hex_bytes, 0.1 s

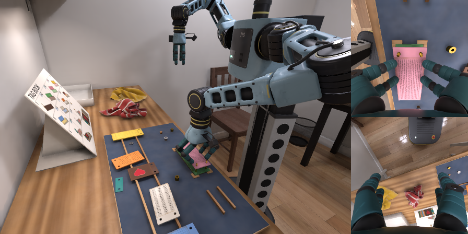R 20 146 1015, 0 100 0, 8 0 -100, 112, tips 19 -66 131, 19 66 131, -19 66 131, -19 -66 131. L 82 401 509, -1 100 0, -91 -1 -41, 42, tips 19 29 114, 19 -29 114, -19 -29 114, -19 29 115. Base. Camera 440, 1 43 90, 100 -2 0

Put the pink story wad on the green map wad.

8008008008008008000008008008008008008008008008008008008007FC7FD82E800800800C1A800800800800800800800800800800800800800800800
